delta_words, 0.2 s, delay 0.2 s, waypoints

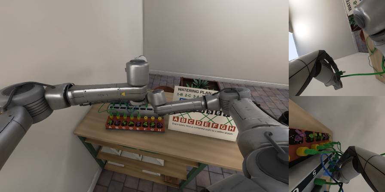R -79 578 577, -26 66 70, -96 -7 -28, 1, tips 16 38 134, 17 61 136, 7 49 68, -11 47 60. L -70 303 554, -63 41 65, -71 3 -71, 0, tips 18 -39 122, 20 -61 124, 7 -49 68, -11 -47 60. Base. Head -19 42. Camera 715, 0 67 74, 100 0 0

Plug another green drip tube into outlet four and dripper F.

R down 9 away 1 close 1t502522492i504478491m500499500r500500500 L right 0 tipaway 0t500487494i501510495m500500499r500500500 B500500500 E501500
